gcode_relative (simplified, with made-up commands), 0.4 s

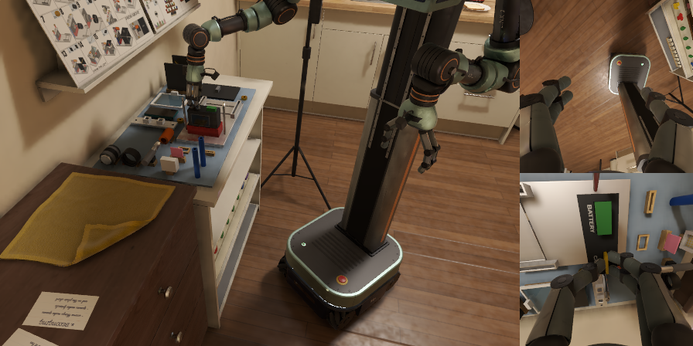R 453 -456 139, 12 4 -99, 74 66 12, 0, tips 0 -9 145, 12 9 147, -12 9 147. L 252 252 254, 0 0 -100, 0 -100 0, 100, tips 0 60 146, 12 -58 147, -12 -58 147. Base. Camera 997 613 789, -48 -61 -63, -79 61 2

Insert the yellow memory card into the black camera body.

T1 G91 G1 X-0.3 Y1.0 Z11.8 A0.0 B0.0 C0.0 S8.7
T1 M100 (thumb) 0.0 -5.2 0.1
T1 M100 (index) 0.0 4.2 0.4
T1 M100 (middle) 0.0 4.8 0.4
T2 G91 G1 X0.0 Y0.0 Z0.0 A0.0 B0.0 C0.0 S100.4
